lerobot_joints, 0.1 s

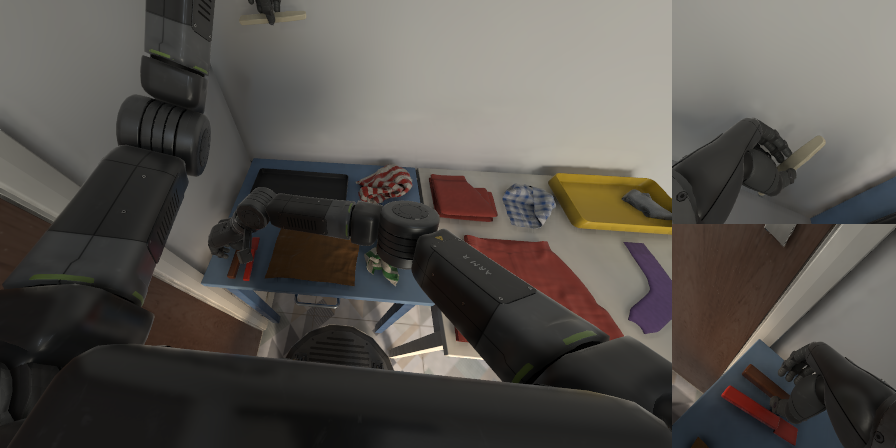R joints 65 -19 -92 60 80 -43 -24, 327 316 810, 0 9 -100, -13 99 9, 31, tips 15 24 124, 21 70 126, 4 70 125, -13 71 122, -27 73 110. L joints 87 11 -23 63 21 -91 15, 689 194 1231, 26 0 -97, -97 0 -26, 16, tips 15 -30 124, 21 -61 125, 4 -60 125, -13 -55 121, -28 -58 109. Torso joints 300. Base. Head 5 55. Camera 82 9 1378, 54 5 -84, 9 -100 0
{"right_j1.pos": 64.7, "right_j2.pos": -19.1, "right_j3.pos": -92.1, "right_j4.pos": 59.8, "right_j5.pos": 79.5, "right_j6.pos": -43.3, "right_j7.pos": -24.0, "right_grip.pos": 32, "right_thumb_x.pos": 15.0, "right_thumb_y.pos": 23.9, "right_thumb_z.pos": 124.4, "right_index_x.pos": 20.8, "right_index_y.pos": 70.0, "right_index_z.pos": 125.6, "right_middle_x.pos": 3.5, "right_middle_y.pos": 69.9, "right_middle_z.pos": 125.1, "right_ring_x.pos": -12.6, "right_ring_y.pos": 70.8, "right_ring_z.pos": 121.7, "right_little_x.pos": -27.3, "right_little_y.pos": 72.5, "right_little_z.pos": 109.6, "left_j1.pos": 87.1, "left_j2.pos": 10.7, "left_j3.pos": -22.7, "left_j4.pos": 62.9, "left_j5.pos": 20.7, "left_j6.pos": -91.2, "left_j7.pos": 14.8, "left_grip.pos": 16, "left_thumb_x.pos": 14.8, "left_thumb_y.pos": -29.7, "left_thumb_z.pos": 124.5, "left_index_x.pos": 21.0, "left_index_y.pos": -60.9, "left_index_z.pos": 125.0, "left_middle_x.pos": 4.0, "left_middle_y.pos": -59.8, "left_middle_z.pos": 125.3, "left_ring_x.pos": -12.6, "left_ring_y.pos": -55.2, "left_ring_z.pos": 121.4, "left_little_x.pos": -28.1, "left_little_y.pos": -57.7, "left_little_z.pos": 109.3, "t1.pos": 300.1, "forward.pos": 0.0, "left.pos": 0.0, "turn_left.pos": 0.0, "pan.pos": 5.0, "tilt.pos": 54.9}

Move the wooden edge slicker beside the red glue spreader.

{"right_j1.pos": 65.2, "right_j2.pos": -18.7, "right_j3.pos": -92.3, "right_j4.pos": 60.8, "right_j5.pos": 79.0, "right_j6.pos": -43.8, "right_j7.pos": -22.2, "right_grip.pos": 62, "right_thumb_x.pos": 15.0, "right_thumb_y.pos": 8.2, "right_thumb_z.pos": 124.4, "right_index_x.pos": 20.8, "right_index_y.pos": 85.2, "right_index_z.pos": 125.7, "right_middle_x.pos": 3.6, "right_middle_y.pos": 85.1, "right_middle_z.pos": 125.1, "right_ring_x.pos": -12.6, "right_ring_y.pos": 83.5, "right_ring_z.pos": 121.8, "right_little_x.pos": -27.3, "right_little_y.pos": 86.3, "right_little_z.pos": 109.6, "left_j1.pos": 87.1, "left_j2.pos": 10.7, "left_j3.pos": -22.7, "left_j4.pos": 62.9, "left_j5.pos": 20.7, "left_j6.pos": -91.2, "left_j7.pos": 14.8, "left_grip.pos": 1, "left_thumb_x.pos": 15.5, "left_thumb_y.pos": -43.7, "left_thumb_z.pos": 120.4, "left_index_x.pos": 20.4, "left_index_y.pos": -53.8, "left_index_z.pos": 123.2, "left_middle_x.pos": 3.9, "left_middle_y.pos": -54.5, "left_middle_z.pos": 123.6, "left_ring_x.pos": -12.5, "left_ring_y.pos": -54.1, "left_ring_z.pos": 121.0, "left_little_x.pos": -28.0, "left_little_y.pos": -57.7, "left_little_z.pos": 109.3, "t1.pos": 300.1, "forward.pos": 0.0, "left.pos": 0.1, "turn_left.pos": 0.0, "pan.pos": 5.0, "tilt.pos": 54.8}
